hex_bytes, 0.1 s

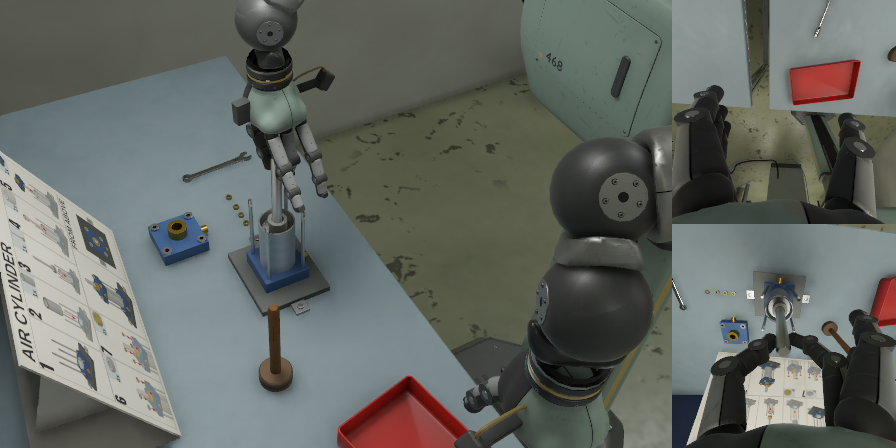R -59 755 839, 3 100 -4, 61 -5 -79, 10, tips 0 -16 144, 23 78 145, 0 11 146, -23 87 141. L 193 656 336, 0 100 0, -47 0 88, 126, tips 0 76 145, 23 -74 147, 0 -74 147, -23 -74 147. Base. Camera 996, 3 72 69, 100 -4 0

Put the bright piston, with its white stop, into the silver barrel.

7FE7FE820800800800FFF800800800800800800800800800800800800800800800800800800000800800800800800800800800800800800800800800800
